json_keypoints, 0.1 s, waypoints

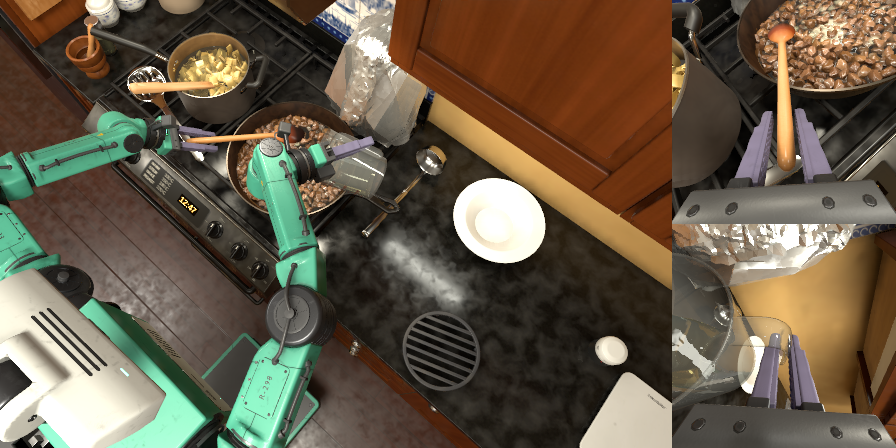R 670 47 286, 91 -31 -27, 16 -34 93, 10. L 507 407 107, 66 -32 -67, -57 -81 -17, 26. Camera 255 -239 1097, 28 24 -93, 66 -75 0
{"right": {"points": [560.3, 84.1, 317.8, 667.3, 51.8, 271.8, 672.1, 41.8, 299.4]}, "left": {"points": [427.6, 445.3, 187.6, 494.3, 388.2, 102.7, 520.4, 425.4, 110.7]}}

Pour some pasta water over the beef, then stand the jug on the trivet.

{"right": {"points": [560.0, 83.8, 319.4, 667.6, 50.2, 277.1, 670.9, 43.3, 295.6]}, "left": {"points": [427.4, 444.7, 188.4, 494.2, 387.7, 103.4, 520.3, 424.9, 111.5]}}
